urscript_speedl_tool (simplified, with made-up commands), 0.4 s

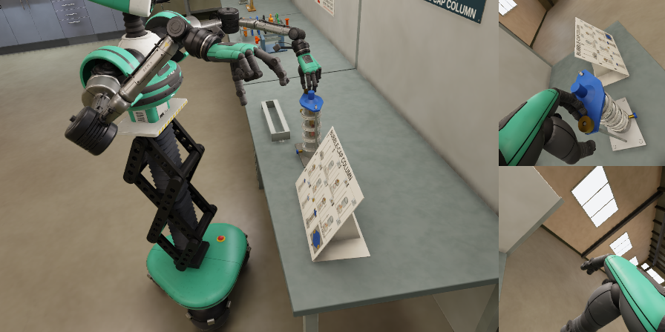R -7 341 754, 38 85 -37, 81 -50 -31, 96, tips 15 -10 123, 24 103 125, 6 103 125, -10 40 66, -22 39 59. L 171 661 1431, 2 100 -1, -35 1 94, 43, tips 15 -18 124, 24 -76 125, 6 -75 126, -10 -40 65, -21 -39 59. Base. Camera 1740, -6 58 81, 99 11 0

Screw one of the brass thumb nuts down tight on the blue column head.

right: speedl(in_tool([0.000, 0.000, 0.000, 0.00, 0.00, 0.00]), a=5)
right: rq_move(0)
right: set_thumb([0.000, 0.000, 0.000])
right: set_index([0.000, 0.000, 0.000])
right: set_middle([0.000, 0.000, 0.000])
right: set_ring([0.000, 0.000, 0.000])
right: set_little([0.000, 0.000, 0.000])
left: speedl(in_tool([0.000, 0.000, 0.000, 0.00, 0.00, 0.00]), a=5)
left: rq_move(137)
left: set_thumb([-0.001, -0.003, 0.001])
left: set_index([0.000, 0.000, 0.000])
left: set_middle([0.000, 0.000, 0.000])
left: set_ring([0.000, 0.000, 0.003])
left: set_little([0.000, 0.000, 0.000])
set_base([0.001, 0.000, -0.002])
